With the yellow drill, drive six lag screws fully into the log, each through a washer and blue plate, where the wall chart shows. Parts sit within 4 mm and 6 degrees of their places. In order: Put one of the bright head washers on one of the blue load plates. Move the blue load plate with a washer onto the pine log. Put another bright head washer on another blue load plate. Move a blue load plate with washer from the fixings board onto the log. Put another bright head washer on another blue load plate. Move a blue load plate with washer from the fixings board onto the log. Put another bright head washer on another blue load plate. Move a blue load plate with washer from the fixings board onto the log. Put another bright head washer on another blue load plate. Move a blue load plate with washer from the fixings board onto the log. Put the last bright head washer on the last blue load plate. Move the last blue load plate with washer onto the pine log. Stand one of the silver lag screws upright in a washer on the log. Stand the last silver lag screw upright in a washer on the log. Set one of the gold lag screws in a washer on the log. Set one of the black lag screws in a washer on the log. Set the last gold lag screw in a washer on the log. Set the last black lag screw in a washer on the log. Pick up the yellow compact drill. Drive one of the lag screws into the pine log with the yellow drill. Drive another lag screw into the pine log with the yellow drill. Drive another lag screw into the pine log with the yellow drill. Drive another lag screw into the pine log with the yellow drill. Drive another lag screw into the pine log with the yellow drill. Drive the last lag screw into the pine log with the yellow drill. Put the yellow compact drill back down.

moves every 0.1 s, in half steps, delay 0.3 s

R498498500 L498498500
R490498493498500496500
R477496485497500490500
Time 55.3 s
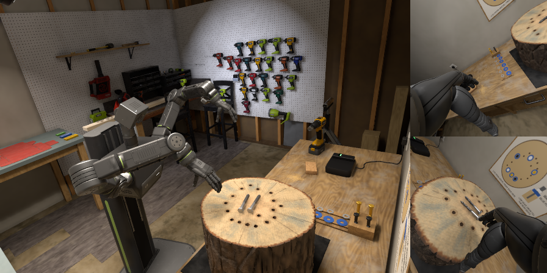C523 R484632447500600500594500466080t513490603i518589604m503590605r489590602l476588586e394594420 L514613569500600500406500534080t513510603i518411604m503410605r489410602l476412586e444589632

R458494467493500482500
R443490454490500473500
R429488442488500467500e405582448
R420488435486500463500e397608448
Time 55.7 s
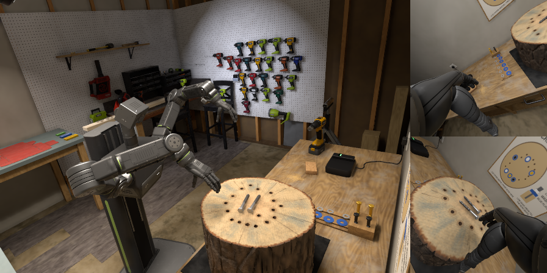C523 R482632446503600499594497466080t513490603i518589604m503590605r489590602l476588586e392595419 L514613569500600500406500534080t513510603i518411604m503410605r489410602l476412586e444589632

R416488431484500459500e397634454
R414488431482500459500e398646466
R412484429482500459500e401654482
R412482429482502459500e406652500 L498500502
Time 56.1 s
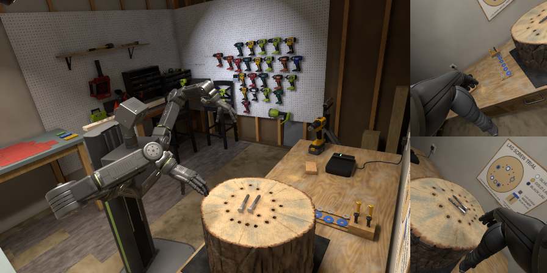C523 R471630436522597492591476467080t513490603i518589604m503590605r489590602l476588586e377606411 L514613569500600500406500534080t513510603i518411604m503410605r489410602l476412586e444589632

R416476431484502461500e413640513
R422468435486502463500e424616525
R435464446488500471500e448586525
R452460461491502479500e467546518
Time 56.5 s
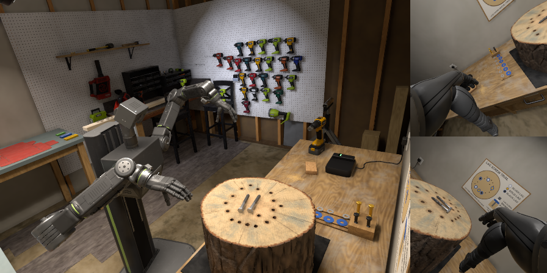C523 R458627424546588484582452470080t513490603i518589604m503590605r489590602l476588586e361631407 L514613569500600500406500534080t513510603i518411604m503410605r489410602l476412586e444589632

R471466478495500488500
hold
R494490498498500498500
hold
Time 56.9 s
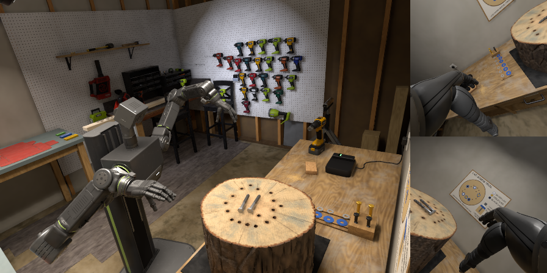C523 R449620414560577479573437473080t513490603i518589604m503590605r489590602l476588586e350648411 L514613569500600500406500534080t513510603i518411604m503410605r489410602l476412586e444589632

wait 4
R498498502
R498496504
hold
hold
hold
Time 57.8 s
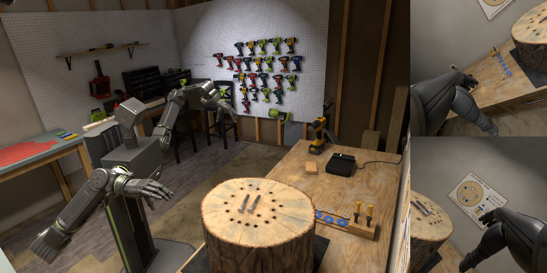C523 R448619414560577478572436474080t513490603i518589604m503590605r489590602l476588586e350648411 L514613569500600500406500534080t513510603i518411604m503410605r489410602l476412586e444589632

L498506504500506500500
L496514506500514500500
L493532512500524500500
L491550519500532500500
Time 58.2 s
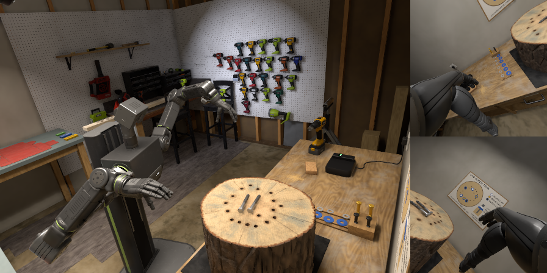C523 R448618414560577478572436474080t513490603i518589604m503590605r489590602l476588586e350648411 L514614569500600500406500535080t513510603i518411604m503410605r489410602l476412586e444590632

L488574531500538500500
L483596541500540500500
L481610549500538500500
L479618553500534500500
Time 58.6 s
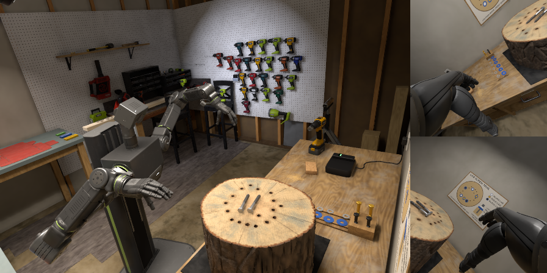C523 R448618414560577478572436474080t513490603i518589604m503590605r489590602l476588586e350648411 L512621572500600500413500549080t513510603i518411604m503410605r489410602l476412586e445598638

L479620553500530500500
R498500500e500502500 L477618549500526500500e514700529
L479608543500522500500e499672514
L481596543502516502500e479628509
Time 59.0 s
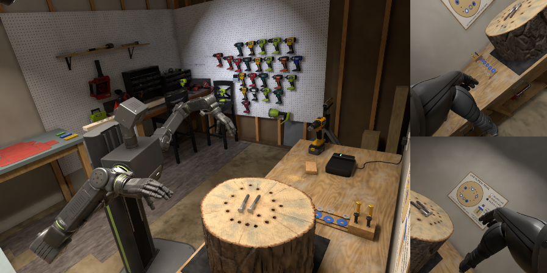C523 R448618414560577478572436474080t513490603i518589604m503590605r489590602l476588586e350648411 L510637579500600500423500564080t513510603i518411604m503410605r489410602l476412586e446615646

L483586545502512502500e461592510
L481590547502514500500e449582509
L479602551502516500500e437572510
L479614553502520500500e427558512
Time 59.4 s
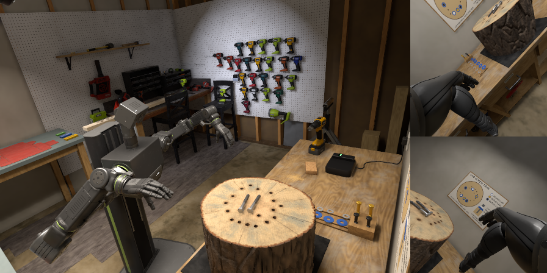C523 R448619414560577478572436474080t513490603i518589604m503590605r489590602l476588586e350648411 L507655586500600499432501574080t513510603i518411604m503410605r489410602l476412586e446644650

L477618555502520500500e423538513
L476618557500520500500e423526511
L476618557500520500500e432526506
L479612555502520500500
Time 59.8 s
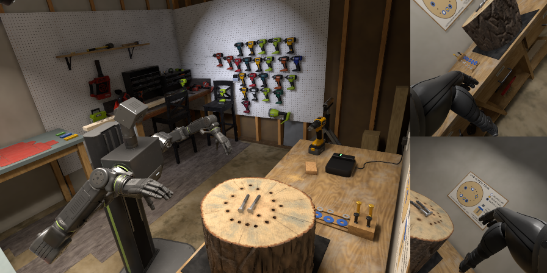C523 R448619414560577478572436474080t513490603i518589604m503590605r489590602l476588586e350648411 L503675595500600500441501581080t513510603i518411604m503410605r489410602l476412586e433659652

L479604549502518500500
L484584539502514500500
L486564529500510500500
L491540517500506500500
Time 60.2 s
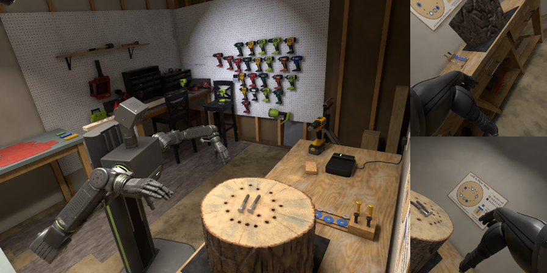C523 R448618414560577478572436474080t513490603i518589604m503590605r489590602l476588586e350648411 L499694604500600500451500587080t513510603i518411604m503410605r489410602l476412586e423664653

hold
hold
hold
hold
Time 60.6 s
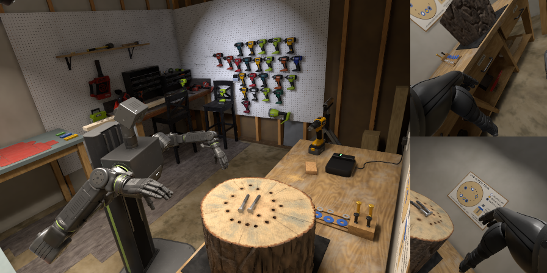C523 R448618414560577478572436474080t513490603i518589604m503590605r489590602l476588586e350648411 L498703608500600500455501589080t513510603i518411604m503410605r489410602l476412586e420666652

hold
hold
L498498502
hold
hold
L500498500
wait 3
B500501498
B500504493
B501509485
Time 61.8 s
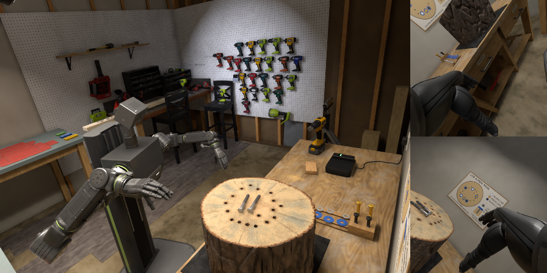C523 R448618414560577478572436474080t513490603i518589604m503590605r489590602l476588586e350648411 L498703608500600500455500589080t513510603i518411604m503410605r489410602l476412586e420666652

B501515476
B502520467
B502524459
B503529452
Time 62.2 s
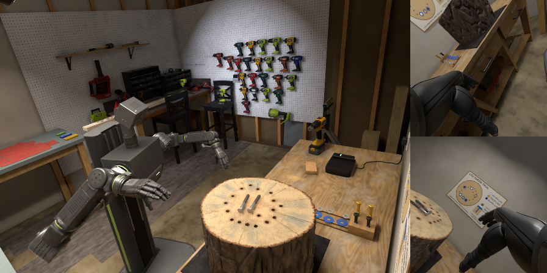C523 R445619414560577476571436472080t513490603i518589604m503590605r489590602l476588586e346648416 L501703606500600500458500591080t513510603i518411604m503410605r489410602l476412586e426666653

B504533445
L500500502 B505536438
B505540433
B505543428
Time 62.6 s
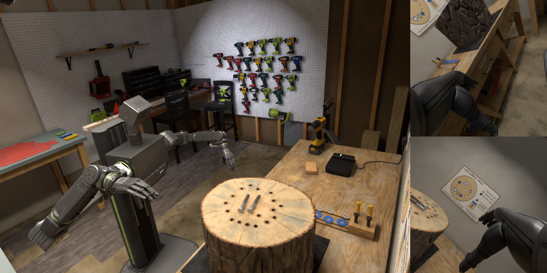C523 R435619416557577470568436464080t513490603i518589604m503590605r489590602l476588586e338648427 L512703601500600500468500595080t513510603i518411604m503410605r489410602l476412586e441666656

B506545424
B506546421
B506548420
B507549418
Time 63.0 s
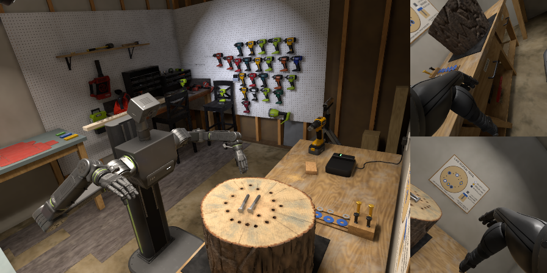C523 R416618424548577458558436450080t513490603i518589604m503590605r489590602l476588586e323648461 L533703587500600500491500600080t513510603i518411604m503410605r489410602l476412586e481666655

B507549418
B507548418
B506547420
B506545423
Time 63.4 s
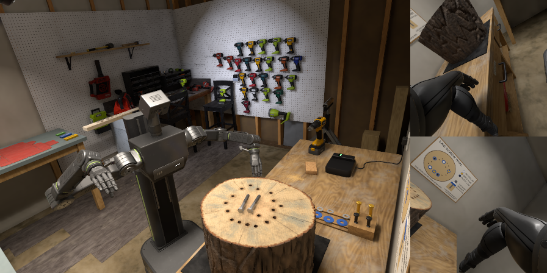C523 R401618435538577448546436438080t513490603i518589604m503590605r489590602l476588586e317648487 L550703569500600500512500599080t513510603i518411604m503410605r489410602l476412586e509666649

B506543427
B505541431
B504538436
B504535442
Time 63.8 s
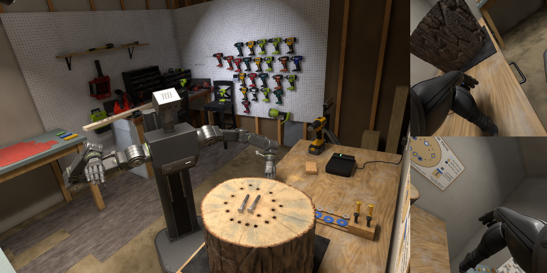C523 R385618454523577440528436429080t513490603i518589604m503590605r489590602l476588586e319648529 L564703543500600500538500592080t513510603i518411604m503410605r489410602l476412586e550666628

B504531449
B503526456
B502521464
B501516472
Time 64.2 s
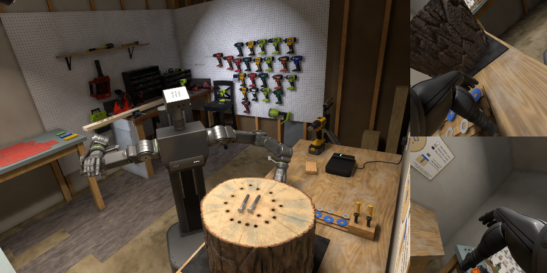C523 R377618468511577437514436425080t513490603i518589604m503590605r489590602l476588586e326648554 L570703522500600500555500584080t513510603i518411604m503410605r489410602l476412586e571666610

B501512480
B500507489
hold
hold
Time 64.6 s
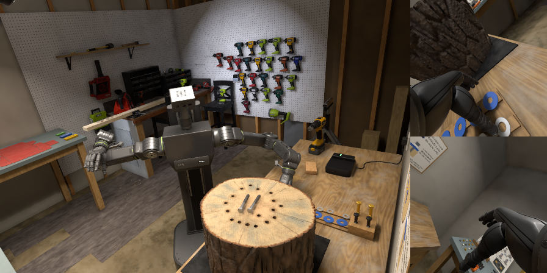C523 R374618477505577436506436424080t513490603i518589604m503590605r489590602l476588586e331648566 L571703511500600500563500578080t513510603i518411604m503410605r489410602l476412586e580666599

hold
hold
hold
hold
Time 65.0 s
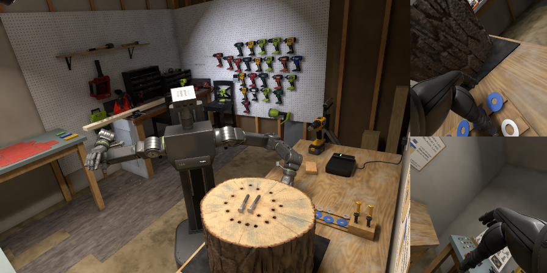C523 R374618478504577436505436424080t513490603i518589604m503590605r489590602l476588586e332648567 L571703510500600500564500577080t513510603i518411604m503410605r489410602l476412586e581666599

Lr500501500
Li501500500r500515501l500505502
Li502500500m501500500r500540492l502528506
Lm502500500r502553468l506550491
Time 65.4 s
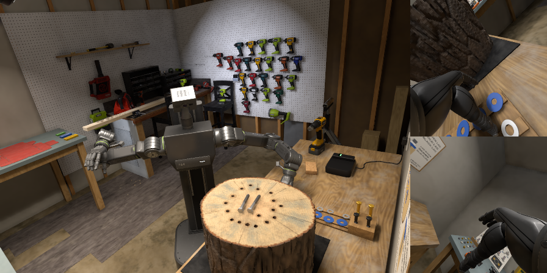C523 R374618478504577436505436423080t513490603i518589604m503590605r489590602l476588586e332648567 L571703510500600500564500577080t513510603i518411604m503410605r489410602l476412586e580666599

Lr502540454l506549467
Ll502527462
Ll501506474
Ll501499490
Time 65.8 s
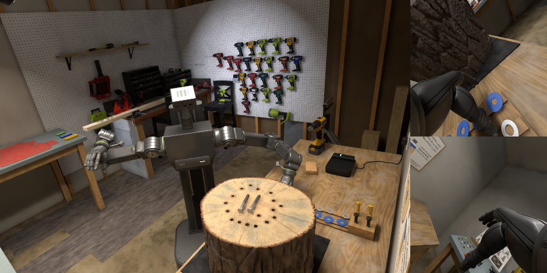C523 R374618478504577436505436423080t513490603i518589604m503590605r489590602l476588586e332648567 L571703510500600500564500577080t513510603i520411604m505410605r491464574l481461579e580666599

Lt500498501i500505501m500502500r500499498l501500496
L504500508500494500500t500493501i500511501m500508500
L509502517500486500500t500489501i500514501m500512500
L518506529500476500500t500488501i500512500m500512500l500500499
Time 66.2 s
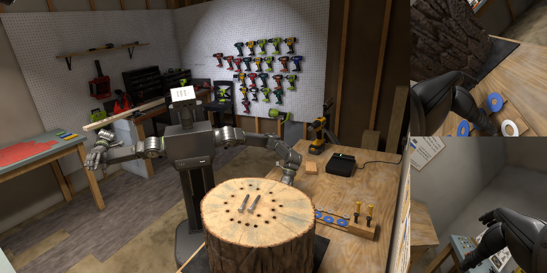C523 R374618478504577436505436423080t513490603i518589604m503590605r489590602l476588586e332648567 L571703510500600500564500577080t513510603i520412605m505411605r491467556l482468552e580666599

L524508540500466500500t500488500i500511500m500512500
L527510546500462500500t500488500i500511500m500512500
L527510546500462500500t500488500i500504500m500511500
L524508540500468500500t500495500i500504500m500505500
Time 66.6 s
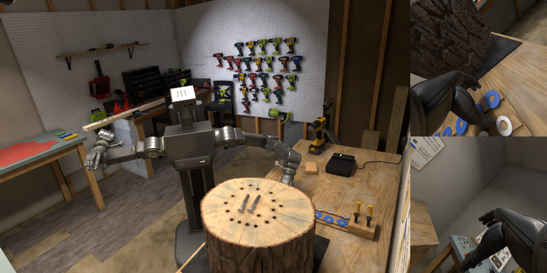C523 R374619478504577436505436423080t513490603i518589604m503590605r489590602l476588586e332648567 L574704513500600500554500584058t513497605i520428605m505425605r491466556l482467550e577669604

L518508531500474500500t500496500m500504500
L511504519t500499500m500501500
L505502510502492500500t500491499i500506499m500506499r500500498l500500499
L502500504t500499500i500501500m500501500r501500500l501500500
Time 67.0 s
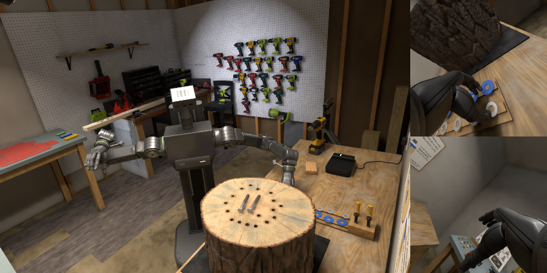C523 R374618478504577436505436424080t513490603i518589604m503590605r489590602l476588586e332648567 L578705520500600499537501593040t513487605i520435606m505434605r491466556l482467550e571673612

hold
Lr500500501
hold
hold
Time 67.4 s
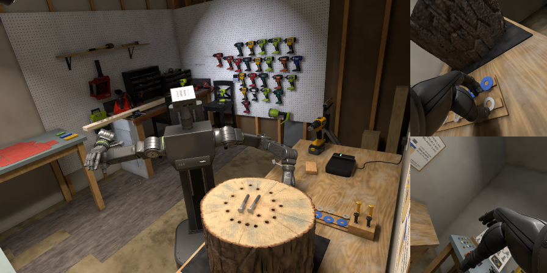C523 R374618478504577436505436424080t513490603i518589604m503590605r489590602l476588586e332648567 L578706522500600500534500594036t513485605i520437606m505437605r492466555l483468550e570673613

L500512500
L500524500
L500532500
L500530500
L500528500
L500524500
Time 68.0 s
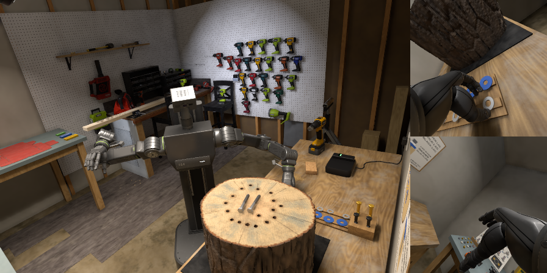C523 R374618478504577436505436424080t513490603i518589604m503590605r489590602l476588586e332648567 L578708521500600500534500594036t513486605i520436606m505436605r492466555l483467550e570674613

hold
hold
hold
hold
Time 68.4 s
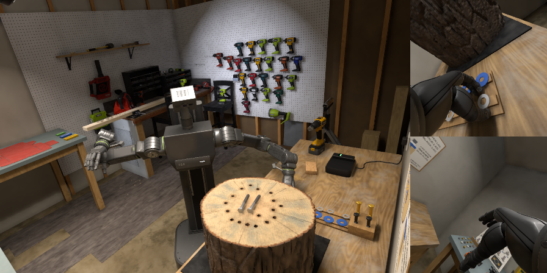C523 R374618478504577436505436424080t513490603i518589604m503590605r489590602l476588586e332648567 L578713521500600500534500594036t513486605i520436606m505436605r492466555l483467550e569675613

Lt500496500i500503500m500503500
Lt500494500i500506500m500505500
Lt500494500m500505500
Lt500495500i500506500m500505500
Lt500495500i500506500m500505500
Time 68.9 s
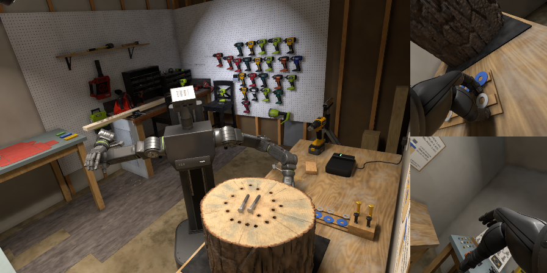C523 R374618478504577436505436424080t513490603i518589604m503590605r489590602l476588586e332648567 L578713521500600500534500594034t513484605i520438606m505438605r492466555l483467550e569675613

Lt500500499i500501500m500505500
Lt500497499i500502499m500501499
Lt500492498i500504499m500502499r500500499l500500499
Lt501489498r500500497l500500498
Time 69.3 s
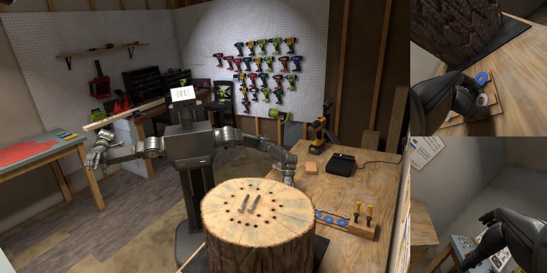C523 R374618478504577436505436424080t513490603i518589604m503590605r489590602l476588586e332648567 L578713521500600500534500594024t513480605i520443606m505443606r492466555l483467550e569675613

Lm500503499
Lt501492499i499504499l501500498
Lr500500498l501500498
Lr500500498
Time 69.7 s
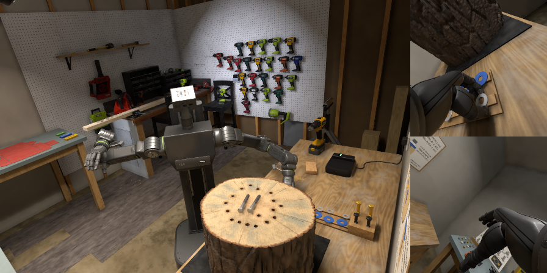C523 R374618478504577436505436424080t513490603i518589604m503590605r489590602l476588586e332648567 L578713521500600500534500594023t513479604i520444606m505443605r492466553l482467548e569675613

hold
Lt501492498r500500498l500500498
L498492500
L496474498
L485466485
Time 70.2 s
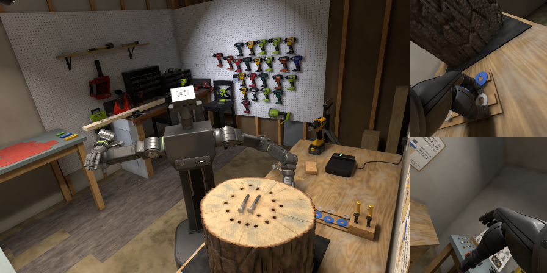C523 R374618478504577436505436424080t513490603i518589604m503590605r489590602l476588586e332648567 L578713521500600500534500594023t513479605i520444606m505443605r492466551l483467547e569675613

L468470466r500499499l500499499e523484477
L457484451
L453498449
L461508458498500500500
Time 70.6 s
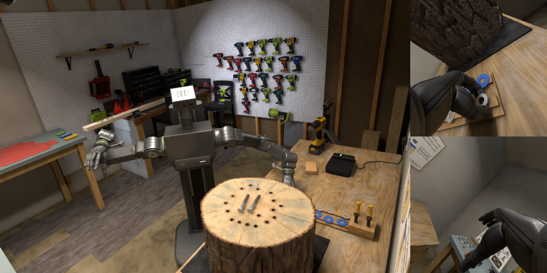C523 R374618478504577436505436424080t513490603i518589604m503590605r489590602l476588586e332648567 L577709520500600500534500594023t513479604i520444606m505443605r492466550l482467545e571673611

L474516474r500499499l500499499
L485518487
hold
hold
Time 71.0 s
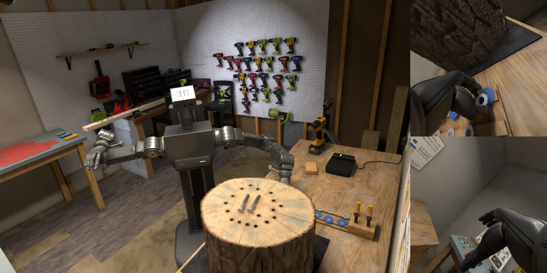C523 R374619478504577436505436423080t513490603i518589604m503590605r489590602l476588586e332648567 L570709512500600500534500594023t513479604i520444606m505443605r492465549l482466544e575672606

hold
hold
Lt500496499i500502499m500502499
Lt500499500i500500501m500500501
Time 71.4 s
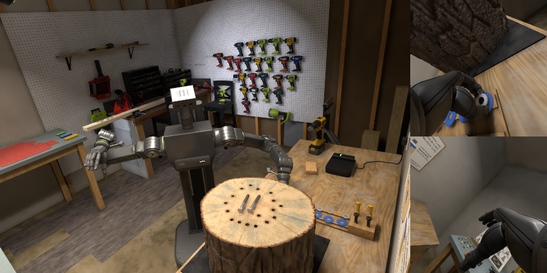C523 R374618478504577436505436424080t513490603i518589604m503590605r489590602l476588586e332648567 L569711511500600500534500594023t513480604i520444605m505443605r492465548l482465543e575672605

Lt500501500i500499500m500499500
Lt500502500i500498500m500498500
Lt500502500i500497500m500497500
Lt500503500i500496500m500496500
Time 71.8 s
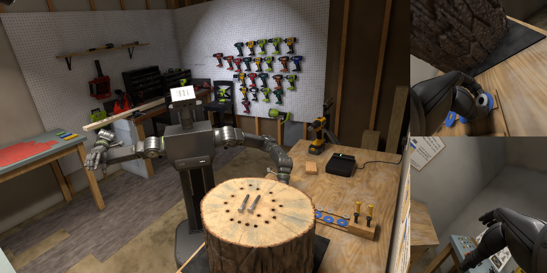C523 R374619478504577436505436424080t513490603i518589604m503590605r489590602l476588586e332648567 L569711511500600500534501594024t513481605i520444606m505443606r492465548l482465543e575672605

Lt500509500i500488500m500490500r500501502l500500501
Lt500515500i500482500m500484500r500501504l501502503
Lt500511500i500487500m500487500r500501503l500501504
Lt500504500i500495500m500495500
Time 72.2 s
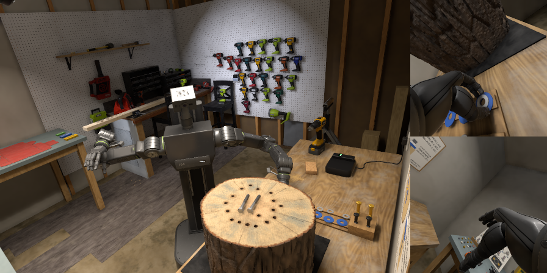C523 R374618478504577436505436424080t513490603i518589604m503590605r489590602l476588586e332648567 L569711511500600499534501594028t512483604i520442605m505441605r492465548l482465543e575672605

Li500501500r500500502l500500502
Lm500502500
L502502500l500500501
L502504500r500500502l500500501
L502508500l500500501
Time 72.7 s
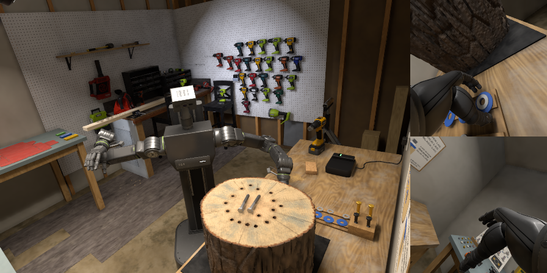C523 R374618478504577436505436424080t513490603i518589604m503590605r489590602l476588586e332648567 L569711511500600500534500594052t512493605i520428605m505428605r492466553l482467548e575672606

L500508500l500500501
L500508502r500500501l500500501
hold
hold
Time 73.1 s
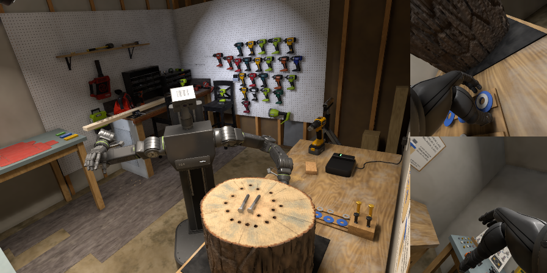C523 R374618478504577436505436423080t513490603i518589604m503590605r489590602l476588586e332648567 L569712511500600500534500594051t512493605i520429605m505429605r492466554l482467549e575673605

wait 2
Lt500495500i500505500m500505500
hold
Li500505500m500505500
Lt500496500i500505500m500505500
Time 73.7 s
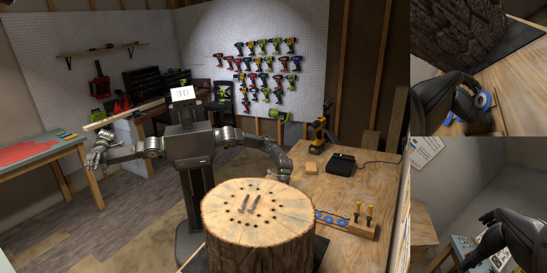C523 R374618478504577436505436423080t513490603i518589604m503590605r489590602l476588586e332648567 L569713511500600500534500594051t512493605i520429605m505429605r492466555l482467550e574673606

Lt500496500i500505500m500505500
Lt500496500i500505500m500505500
Lt500501500i500500499m500505500
Lt500496499i500502499m500501499
